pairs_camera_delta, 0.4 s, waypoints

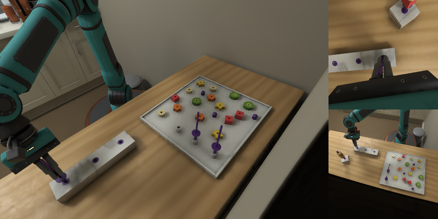R -304 178 481, 32 81 49, -64 56 -52, 5. Camera 540, -6 -72 -70

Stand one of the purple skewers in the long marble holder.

position x=+0 y=+0 z=+0 rotation rx=+0.0 ry=+0.0 rz=+0.0 grip=+24
